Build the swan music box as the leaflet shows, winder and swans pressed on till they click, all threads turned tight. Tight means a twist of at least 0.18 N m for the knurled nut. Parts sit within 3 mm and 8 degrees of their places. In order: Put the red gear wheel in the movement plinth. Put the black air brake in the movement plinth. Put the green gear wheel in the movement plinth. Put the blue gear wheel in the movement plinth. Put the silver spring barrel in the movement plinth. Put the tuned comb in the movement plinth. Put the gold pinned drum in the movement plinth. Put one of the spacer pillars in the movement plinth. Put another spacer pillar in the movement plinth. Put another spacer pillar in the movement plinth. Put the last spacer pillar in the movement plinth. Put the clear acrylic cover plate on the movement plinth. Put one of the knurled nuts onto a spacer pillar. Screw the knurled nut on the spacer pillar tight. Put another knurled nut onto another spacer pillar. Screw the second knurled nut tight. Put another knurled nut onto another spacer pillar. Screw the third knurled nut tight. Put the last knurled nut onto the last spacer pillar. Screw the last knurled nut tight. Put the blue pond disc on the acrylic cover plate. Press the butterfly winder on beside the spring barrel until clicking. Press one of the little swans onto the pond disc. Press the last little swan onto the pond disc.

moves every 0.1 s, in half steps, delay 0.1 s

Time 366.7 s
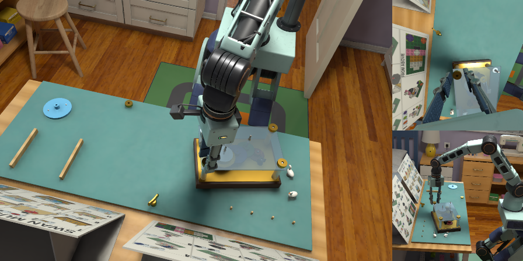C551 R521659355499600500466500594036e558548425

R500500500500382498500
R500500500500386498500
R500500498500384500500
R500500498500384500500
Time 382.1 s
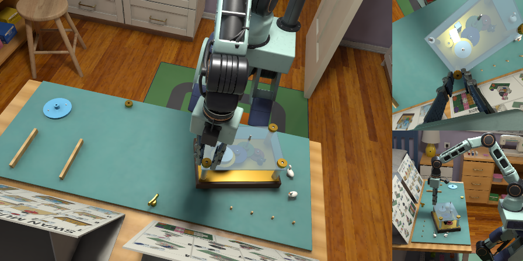C551 R521659355500600501595501468024e530549432

R500502500498618500500
R500502500500618500500
R500500500500620500500
R498500500500618500500
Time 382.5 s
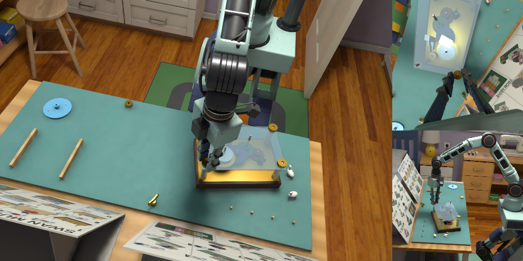C551 R521659355500600500542500409024e536548431

R498500500500618500500
R498502500500618502500
R498500500500618502500
R498500500500616500500
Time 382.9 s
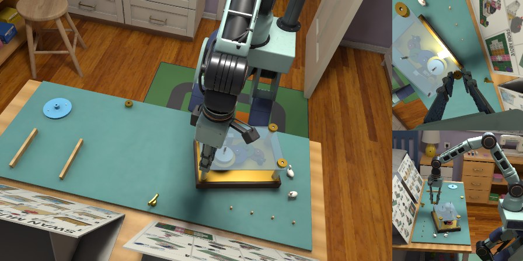C551 R521659355500600500465500406024e541547429

R499500502500618500500
R499502502500620500500
R499502502502616501500
R499500502502618501500e536506487
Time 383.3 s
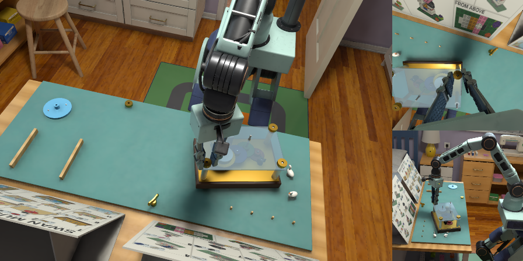C551 R521659355500600500402500478024e547547428

R499502504500616500500
R499502504500618500500
R499502504502618500500
R501502504502618500500
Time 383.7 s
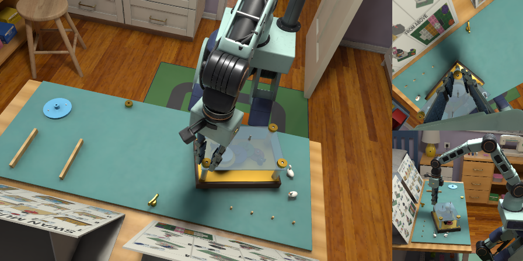C551 R521659355500600500422500562024e554548426

R501500504500618502500
R501500504500616502500
R501502504502618500500
R501502504502616500500
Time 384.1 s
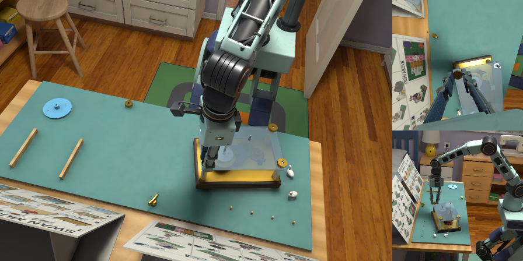C551 R521659355499600500500500600024e560549423

R502502501500618500500
R502502501500618500500e539518484
R502502501502620500500
R502502501502616500500
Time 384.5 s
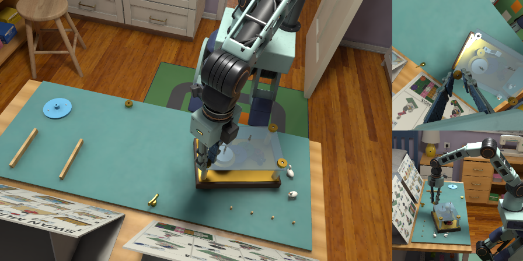C551 R521659355500600500578500563024e567552421

R502502500502614500500
R502502500500608500511
R502502500500566500500
R502500500502512500500
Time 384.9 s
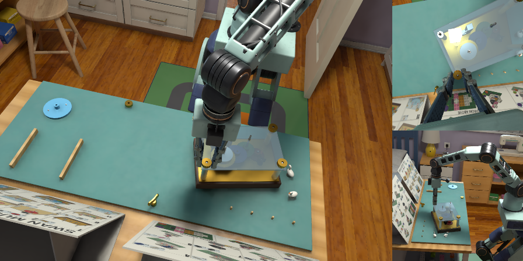C551 R521659355500600500598500482025e574556418

R498500500502448500500
R498500500500404500500
R498498500498386500500
R500500502500384500500
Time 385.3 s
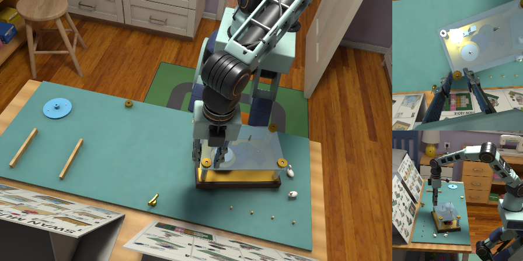C551 R521659355500600501599500510036e572555418

R500500500500384500500
R500500500500382500500
R498500500500382500500
R498500500500384500500
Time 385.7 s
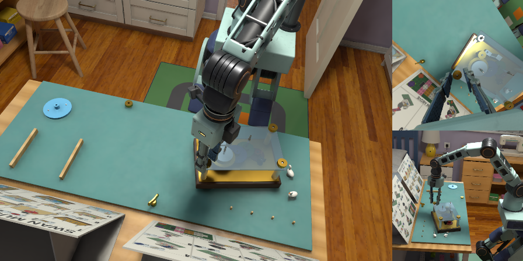C551 R521660355500600500554500584036e564551422

R498500500500382500500
R500498500500382500500e475492508
R500498500502382500500
R500500500502384500500
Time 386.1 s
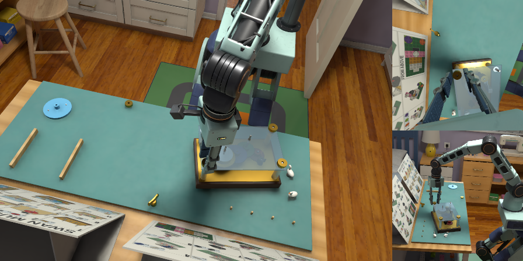C551 R521659355499600500469500595036e558549424

R498500500500384498500
R500500500500382498500
R500500498500382500500
R500500498500382500500
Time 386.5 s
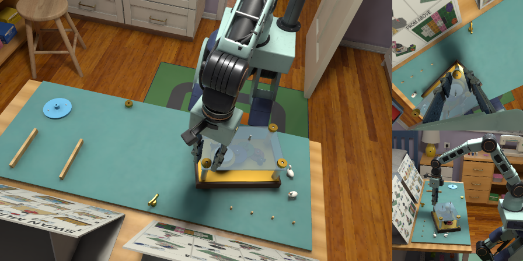C551 R521659355500600500411500546036e551547426

R500500500500384500500
R500500500500392500464
R500500500500436500500
R500500500500488500500
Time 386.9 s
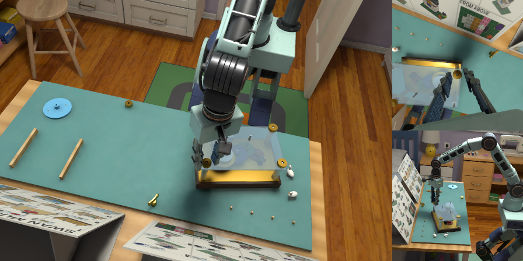C551 R521659355500600500412500452036e545547428

R500500500500548500500
R500500500500590500500
R500500500500608500500
R498500500500610500500
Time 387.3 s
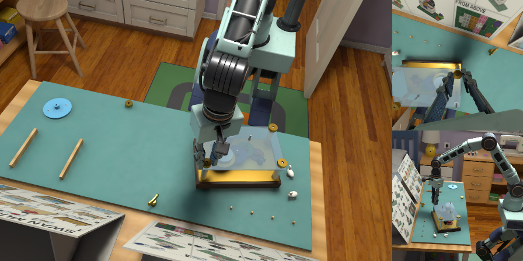C551 R521659355500600500403500476024e547547428

R498500500500610500500
R498500500500612500500e533506490
R498500500500610500500
R499500502500610502500
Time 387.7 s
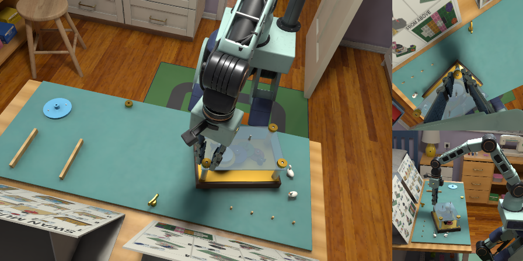C551 R521659355500600500412500547024e553548426

R499500502500610502500
R499500502500606502500
R499500502500580500500
R499500502500552500500
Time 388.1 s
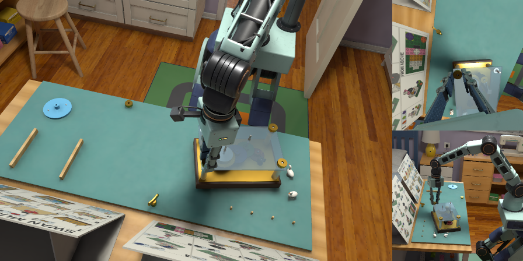C551 R521659355500600500484500599025e559549424

R499500502502528500500
hold
hold
R501500504500500502500
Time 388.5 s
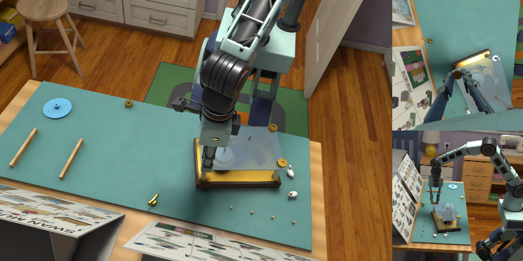C551 R521659355500600500508500600024e561550423

hold
hold
R500500502500528500500
R500500502500558500500
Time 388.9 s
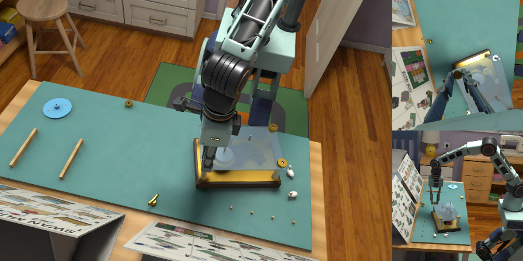C551 R521659355499600500509500600024e561550423

R500500502500570500500
R500500502502564500500
R500500502502540500500
hold
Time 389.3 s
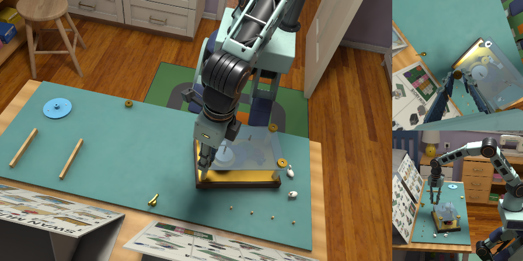C551 R521659355500600500551500586025e564551422

R502500501500502500500
hold
hold
R502500501500500500512
hold
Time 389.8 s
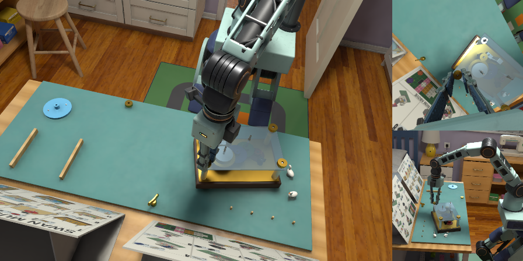C551 R521659355499600501557500582024e565551421

hold
R500500500
R500490500
R499470502500498500500
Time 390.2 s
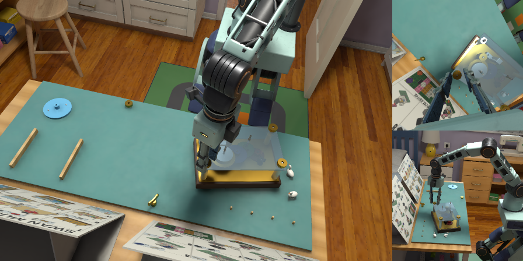C551 R521659355499600501557500582036e565551422

R488460511500488500500
R472466529500472500500
R456482548500458500503
R445504561500444500503
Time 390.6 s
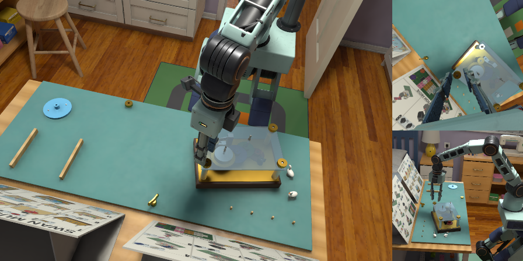C551 R518653358499600500548500588036e563548426

R436520569502438500503
R434526569502438500503
R436524569500438500500
R438524568500436500500
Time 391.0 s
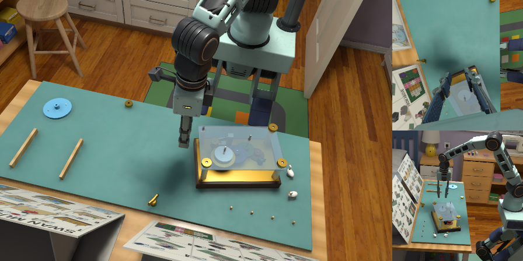C551 R505656373500600500506500600039e554543432

R438524568500436500500
R436524569502436500500
R436522569502438500500
R436524569500438500500
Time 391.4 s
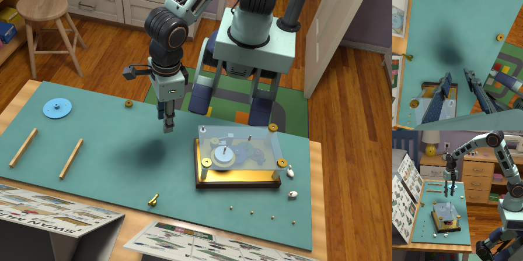C551 R492661388500600500459500591039e545541437

R436524569500436502500
R436524569500436502500
R436524567500438500500
R435526571500436500500
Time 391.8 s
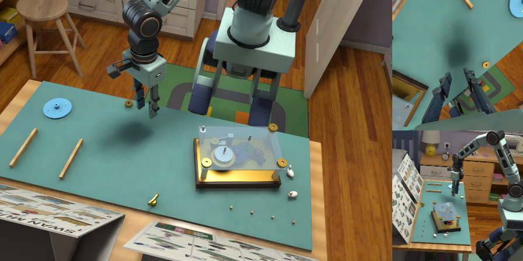C551 R478666403500600500421500562039e535541442

R440524566500440500500
R448518558500448502500
R459514543500460502500
R474510529500474500500
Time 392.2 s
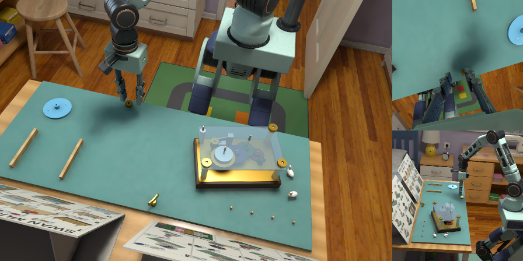C551 R465671418500600500402500522039e524543447

R485506516502484500500
hold
R498500500500498502500
Re505498495
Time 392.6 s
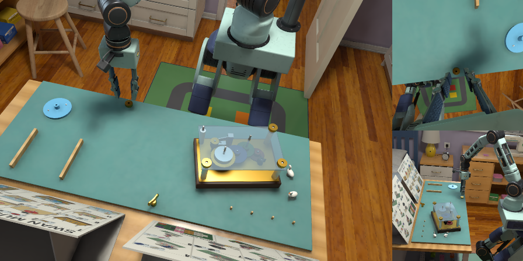C551 R461673422501600501400500508039e521544448

hold
hold
hold
hold
R505516503
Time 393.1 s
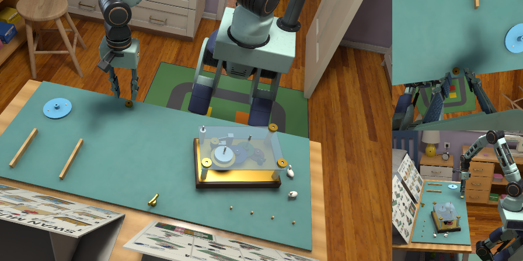C551 R461673422500600500400500508039e521544448

R509530504
R509538502
R504534501
R502528501
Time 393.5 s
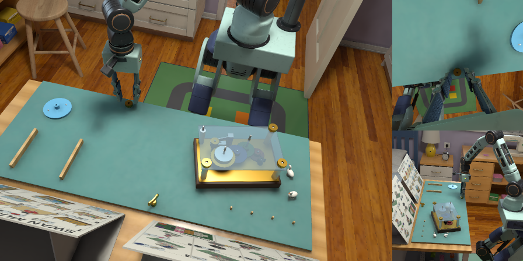C551 R463678422500600500400500508039e520545446

R500522500
R500512500
R500506500
hold
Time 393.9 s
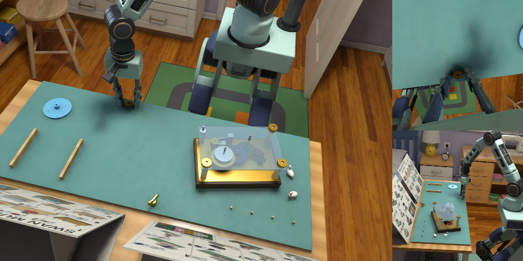C551 R463683422500600501400500508039e517547445

hold
R500500498500500498461
hold
R500500500
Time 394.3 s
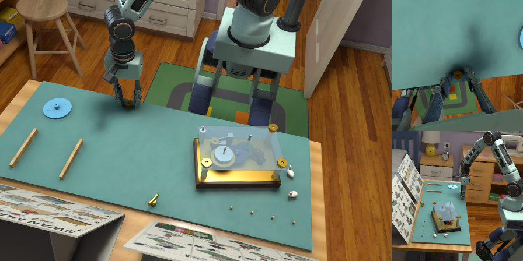C551 R463683423500600500400500508039e517548445

hold
hold
hold
hold
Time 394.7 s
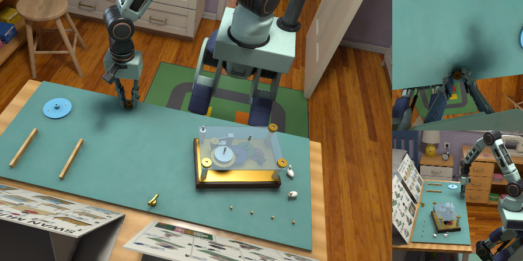C551 R463683422501600500400501508024e517548445

hold
R503480497500494500500
R511458493500486500500
R531454482500466500500
R546462470500446500500
